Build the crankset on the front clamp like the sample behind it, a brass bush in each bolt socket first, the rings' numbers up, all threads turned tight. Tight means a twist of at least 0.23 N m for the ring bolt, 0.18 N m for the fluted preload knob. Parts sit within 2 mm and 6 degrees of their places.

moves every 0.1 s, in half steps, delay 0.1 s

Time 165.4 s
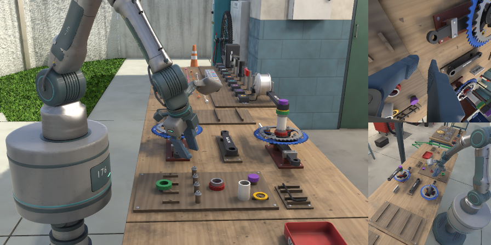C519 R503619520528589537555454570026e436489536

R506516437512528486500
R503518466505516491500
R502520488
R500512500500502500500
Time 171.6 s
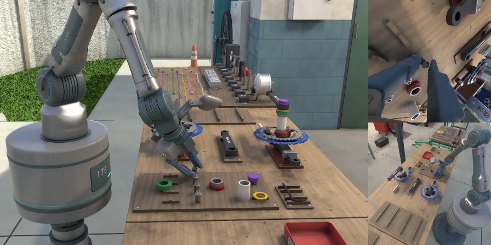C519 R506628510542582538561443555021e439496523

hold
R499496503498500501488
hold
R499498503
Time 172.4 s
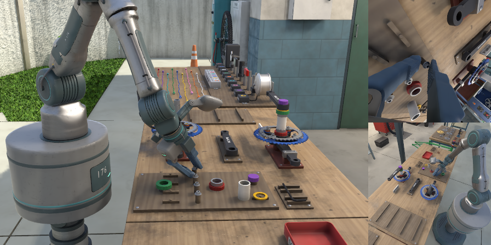C519 R506628509542583537562444555020e439496523

hold
hold
hold
R499492503
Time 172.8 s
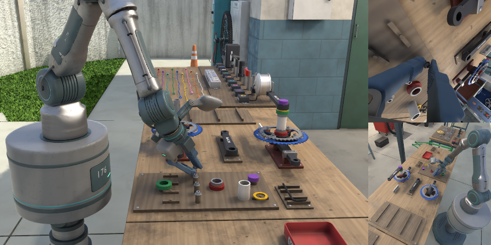C519 R506628509542583537562444555013e439496523

R499486503
R499474503
R499468503
R499472503
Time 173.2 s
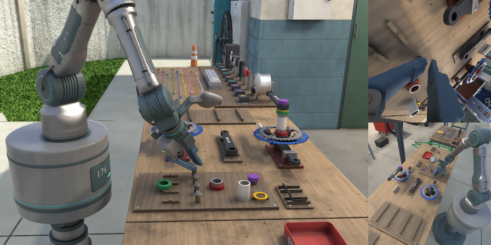C519 R506625509542583537562444555009e438495524

hold
hold
hold
R496502500500500500518
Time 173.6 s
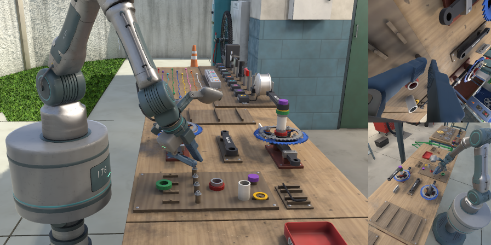C519 R506622509542583537562444555009e436493526

R492506497
R492508497
R494508496
R496504500
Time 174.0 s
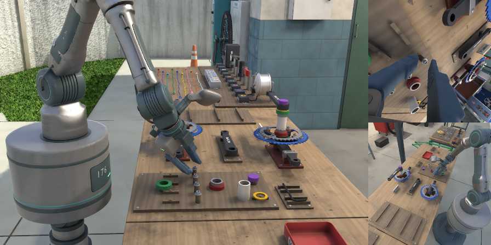C519 R505624509542583538562444555027e436494525

hold
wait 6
R498498501
R498498501500500500494
R500502504
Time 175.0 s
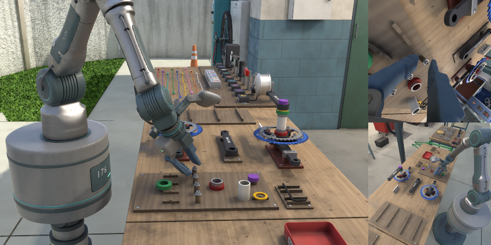C519 R505625508542583537562444555027e437494524

R502506506
R505510507
R505512507
R503512507
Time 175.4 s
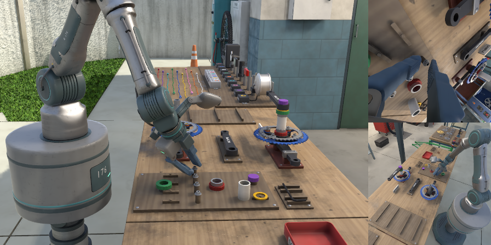C519 R505626509542583538562444555021e438495524

R500508504
hold
R498500501
R499498503500500500488
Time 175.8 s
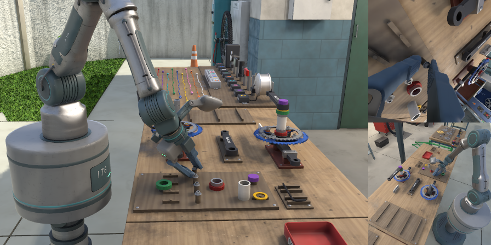C519 R506628509542583538562444555021e439496523

hold
hold
hold
R498498501
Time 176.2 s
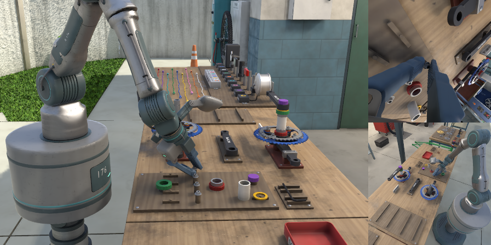C519 R506628509541583538562444555013e439496523

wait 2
R499492503
R499486503
R499474503
R499466503
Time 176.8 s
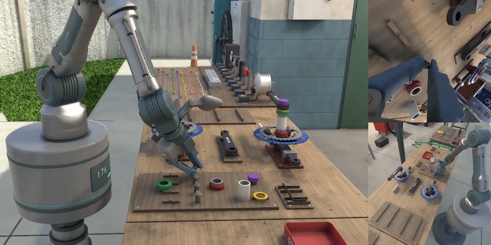C519 R506627509542583538562444555013e439496523

R499468503
R499472503
R499464503
R498452505
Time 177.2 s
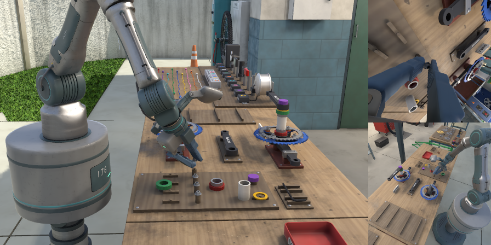C519 R506621509542583538562444555013e436493526

R497460525500498500500
R498482548502496499500
R500494582502492499500
R499494611503490497500
